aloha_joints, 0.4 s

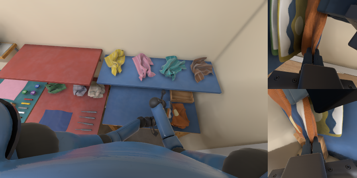R joints -20 0 87 -43 -85 -154, 469 -233 901, 27 -62 -73, 13 78 -61, 7. L joints -45 6 54 114 -35 -41, 358 -230 886, 21 -95 -22, -4 -23 97, 8. Torso joints 821. Base. Camera 98 7 1731, 51 6 -86, 11 -99 0
[-0.789, 0.100, 0.940, 1.984, -0.604, -0.720, 0.08, -0.355, -0.007, 1.515, -0.748, -1.485, -2.692, 0.08, 0.821, 0.000, 0.000, 0.000]

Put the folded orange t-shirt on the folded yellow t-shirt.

[-0.764, 0.077, 0.950, 1.922, -0.589, -0.672, 0.05, -0.383, 0.078, 1.370, -0.718, -1.535, -2.679, 0.04, 0.821, 0.000, 0.000, 0.000]
